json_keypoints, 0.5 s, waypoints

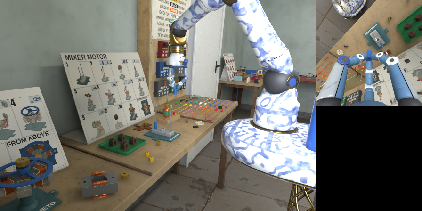R 487 -47 243, 1 -1 -100, 94 34 1, 10, tips 0 -13 146, 10 6 146, -12 6 146. Base. Camera 39 903 412, 48 -84 -25, -87 -50 3
{"arm": {"points": [485.6, -46.6, 363.3, 472.5, -52.3, 243.2, 500.8, -42.2, 243.4], "thumb": [0.0, -13.3, 145.8], "index": [10.5, 6.4, 146.5], "middle": [-11.9, 6.4, 146.2]}, "base": [0.0, 0.0, 0.000]}

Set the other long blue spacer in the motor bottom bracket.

{"arm": {"points": [485.7, -47.4, 363.3, 477.3, -51.3, 243.2, 496.1, -44.6, 243.3], "thumb": [0.0, -7.5, 142.9], "index": [3.5, 1.4, 142.5], "middle": [-6.9, 1.4, 143.2]}, "base": [-4.6, 26.0, 0.000]}
